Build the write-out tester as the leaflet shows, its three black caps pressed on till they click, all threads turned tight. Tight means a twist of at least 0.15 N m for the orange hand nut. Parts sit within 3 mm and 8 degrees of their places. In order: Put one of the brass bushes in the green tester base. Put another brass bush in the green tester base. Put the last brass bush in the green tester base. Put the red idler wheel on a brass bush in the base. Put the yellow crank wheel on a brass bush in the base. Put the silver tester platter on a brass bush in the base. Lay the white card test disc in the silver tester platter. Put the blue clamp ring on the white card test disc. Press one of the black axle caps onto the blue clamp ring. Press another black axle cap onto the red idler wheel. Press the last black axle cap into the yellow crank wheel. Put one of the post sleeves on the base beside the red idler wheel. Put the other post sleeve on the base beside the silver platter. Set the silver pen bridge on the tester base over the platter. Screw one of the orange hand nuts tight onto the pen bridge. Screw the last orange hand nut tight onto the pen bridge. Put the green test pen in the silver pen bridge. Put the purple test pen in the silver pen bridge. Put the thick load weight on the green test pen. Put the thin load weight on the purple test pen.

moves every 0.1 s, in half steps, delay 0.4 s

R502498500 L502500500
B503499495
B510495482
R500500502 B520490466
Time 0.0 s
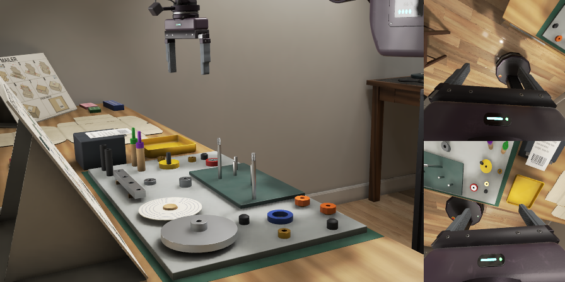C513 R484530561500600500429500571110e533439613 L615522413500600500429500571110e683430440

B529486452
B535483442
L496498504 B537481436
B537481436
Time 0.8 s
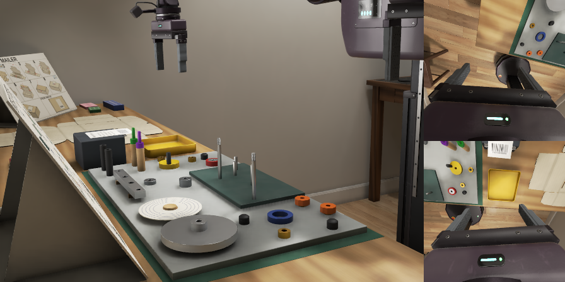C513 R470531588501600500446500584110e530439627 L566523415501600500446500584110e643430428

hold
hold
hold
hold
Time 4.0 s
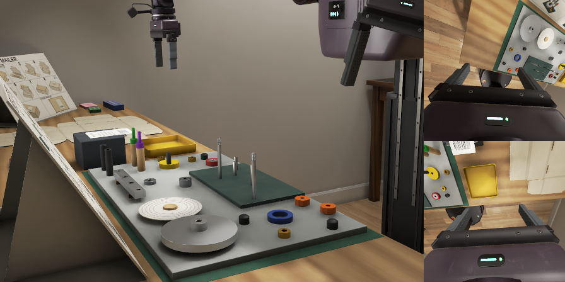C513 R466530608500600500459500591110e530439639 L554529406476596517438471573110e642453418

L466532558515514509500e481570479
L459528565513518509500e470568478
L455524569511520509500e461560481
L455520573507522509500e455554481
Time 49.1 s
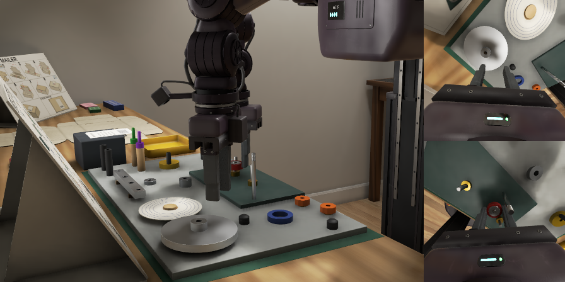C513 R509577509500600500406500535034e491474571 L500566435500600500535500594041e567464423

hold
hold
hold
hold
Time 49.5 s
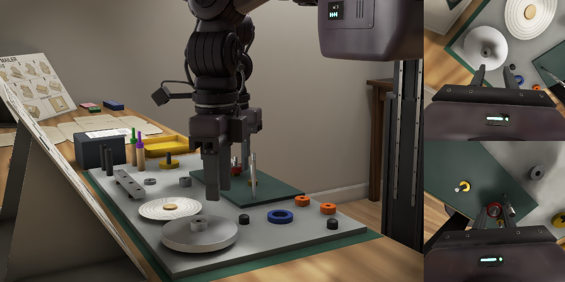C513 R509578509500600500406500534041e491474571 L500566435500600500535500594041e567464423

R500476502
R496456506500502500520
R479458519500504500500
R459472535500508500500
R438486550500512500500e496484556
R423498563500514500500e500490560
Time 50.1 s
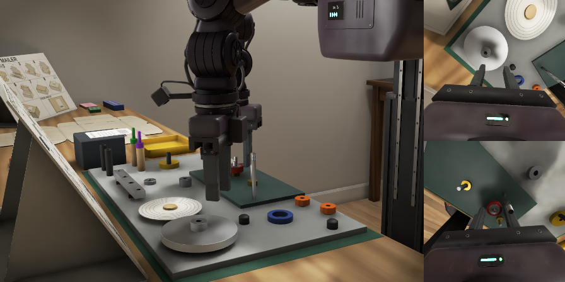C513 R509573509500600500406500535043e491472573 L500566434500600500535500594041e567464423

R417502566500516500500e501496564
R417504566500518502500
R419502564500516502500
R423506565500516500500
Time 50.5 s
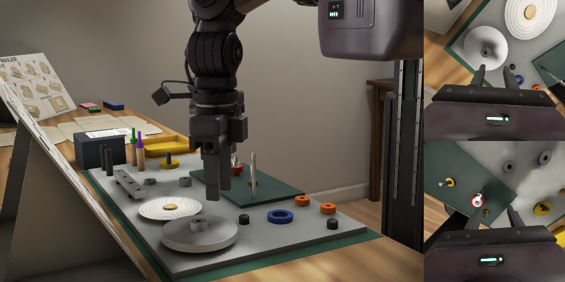C513 R498569517500600500409500541063e490469581 L500566435500600500535500594041e567464423

R436516552500514500500
R453528537500508500500e500512506
R476534520502504502500
R494532506500502502500
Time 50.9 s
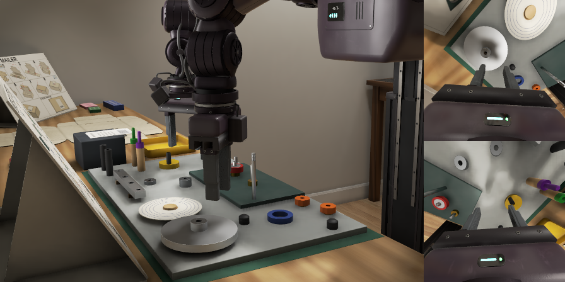C513 R478570534500600500416500554063e491469599 L500566435500600500535500594041e567464423

R502520502
R502504500
hold
hold
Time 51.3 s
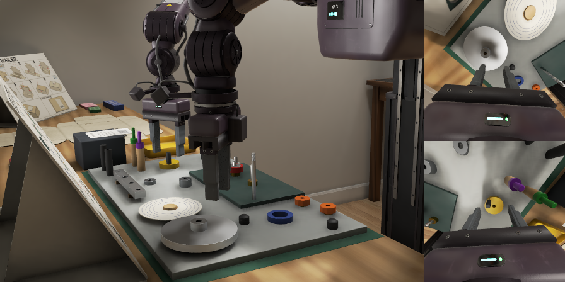C513 R471578539500600500418500558063e491472600 L500567435500600500535500594041e567464423

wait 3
R504498500
hold
hold
R502498500
hold
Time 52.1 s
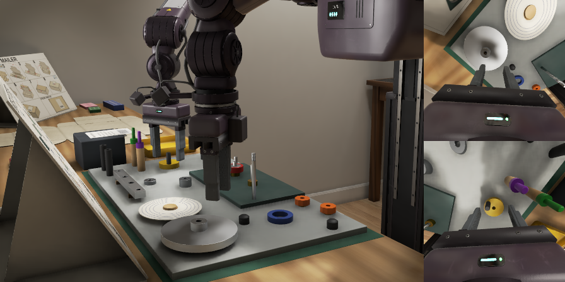C513 R471578539500600500418500558063e491472600 L500566435500600500535500594041e567464423

R502500500
R502508500
R502516500
R502518502
R500514502
R502508500
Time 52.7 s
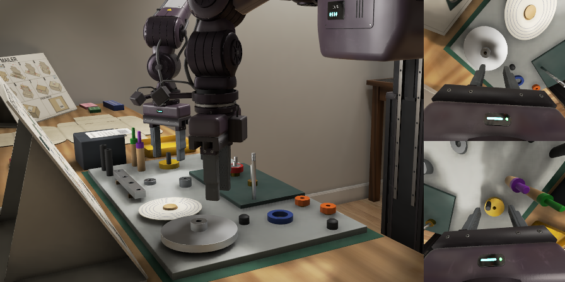C513 R471579539500600500418500558063e491473600 L500566435500600500535500594041e567464423

R502502500
hold
R502498500500500500472
hold
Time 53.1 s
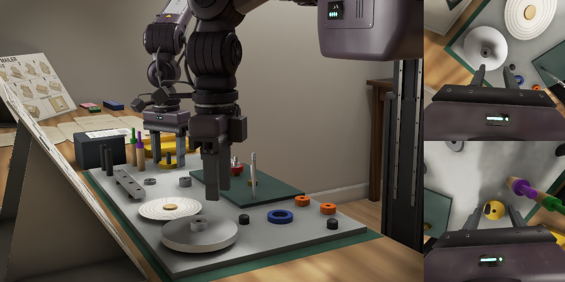C513 R471583539500600500418500558063e491475599 L500566435500600500535500594041e567464423

hold
hold
hold
hold
hold
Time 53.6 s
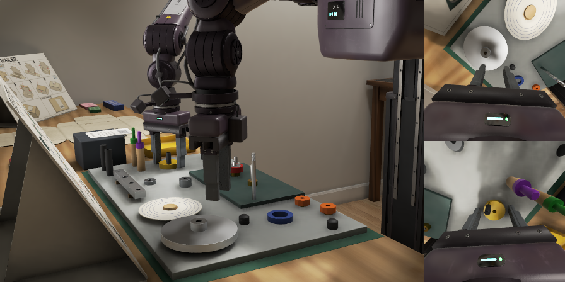C513 R471583539500600500418500558050e491475599 L500566435500600500535500594041e567464423

hold
R504480500500496500500
R506462498500488500500
R514466495500464500500e501476492
R527476490500438500500e499476484
R535482484500420500500e499476480
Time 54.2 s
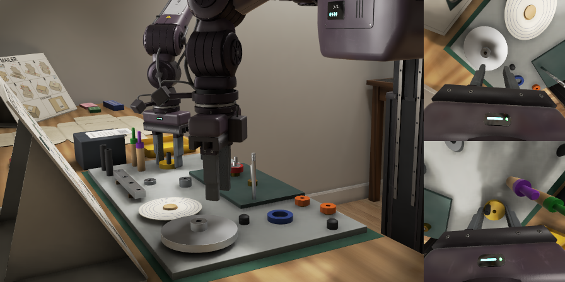C513 R471581538500600500418500557047e491474600 L500566435500600500535500594041e567464423

R537488483500412500500e500476478
R537488483500408502500e500480474
R539486483500406502500e500480474
R539488483500406500500e502476474
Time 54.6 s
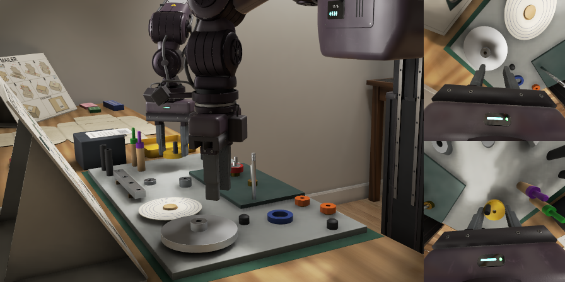C513 R476575536500600500401500517047e491468598 L500566435500600500535500594041e567464423

R539488483500406500500e499494482
R539488483500406500500e499496484
R539488485500406500500e500490478
R539488483500406500500e502480472
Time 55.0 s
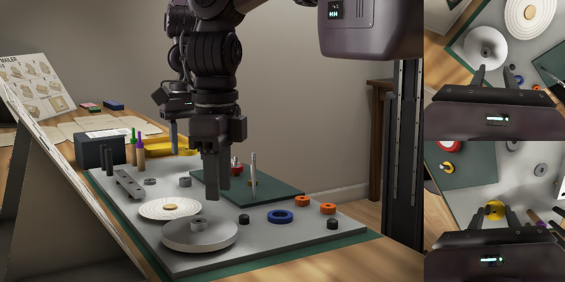C513 R484573532500600500415500447047e492462594 L500566435500600500535500594041e567464423

R537488481500406500500e504476468
R539488483500406500500e506476468
R539488485500406500500e506476470
R539488483500406500500e506476468
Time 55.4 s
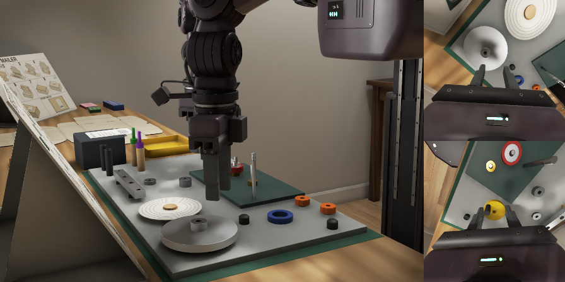C513 R493571528500600500472500404047e492460590 L500566435500600500535500594041e567464423

R539488483498406500500e511474465
R539488485500406500500
R537488485500410500500
R531496486500424500500
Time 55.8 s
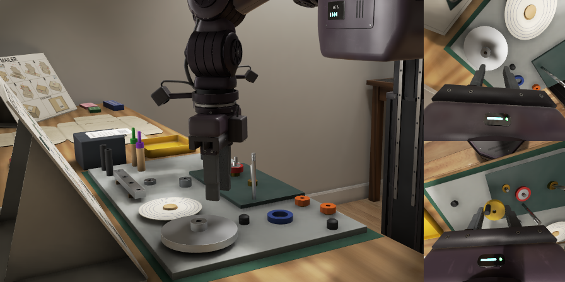C513 R501568524500600500544500410047e493454583 L500566435500600500535500594041e567464423

R523506490500444500500
R512518495498468498500e497518484
R506526500498486498500e488534497
R502518502e490528499
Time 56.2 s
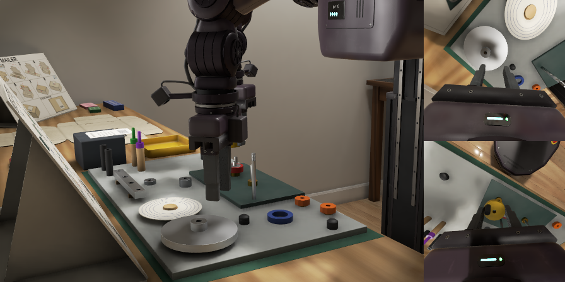C513 R508566520500600500588500452047e495449577 L500566435500600500535500594041e567464423

R502504502500500502500e496512498
R502498502
hold
hold
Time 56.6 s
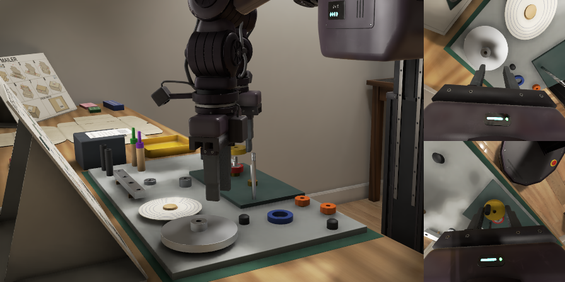C513 R511571519501600500596499472047e495452574 L500566435500600500535500594041e567464423

hold
hold
hold
R502500504
hold
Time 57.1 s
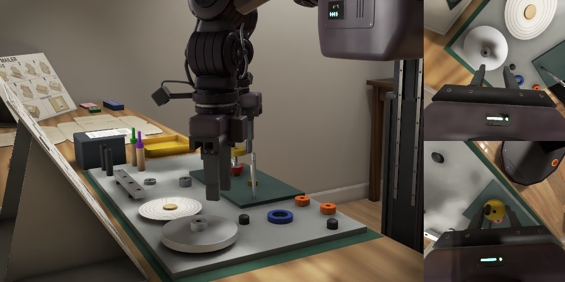C513 R510571519500600500596500472047e494453574 L500566435500600500535500594041e567464423

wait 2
R500500502
R500502502
R500504502
R502506500
R502510500
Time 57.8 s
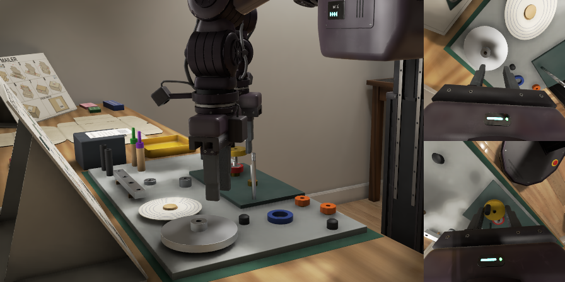C513 R510571519500600500596500472047e494453574 L500566435500600500535500594041e567464423

R500510502
R502510502
R502510502
R502510502
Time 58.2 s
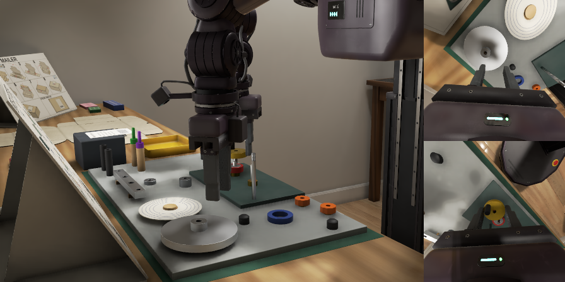C513 R510573519500600500596500472047e494454574 L500566435500600500535500594041e567464423

R502510502
R502510502
R502510502e496516500
R502506502500500500510e496516502
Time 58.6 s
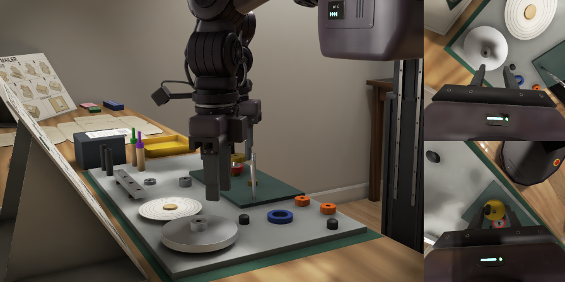C513 R510575519500600500596500472047e494456573 L500566435500600500535500594041e567464423

R502502502500500500509e498508500
Re498504502
hold
hold
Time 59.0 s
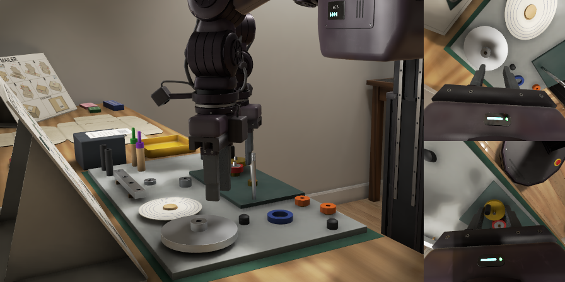C513 R510578519500600500596500472047e493459572 L500567435500600500535500594041e567464423

hold
hold
hold
hold
hold
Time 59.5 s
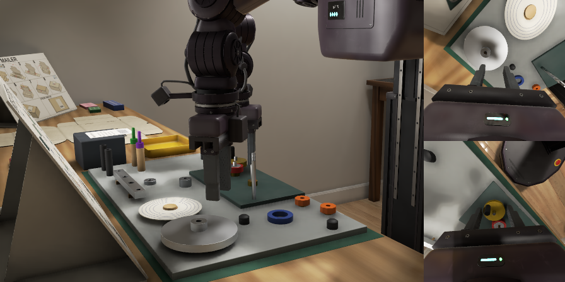C513 R510578519500600500596500472056e493459573 L500566435500600500535500594041e567464423

R502476502
R500454502500500500476
R500442506500506500500
R497442510500516500500
R488462523500542500500
R479486539500568500500e497502548
R474500548500584500500e496510552
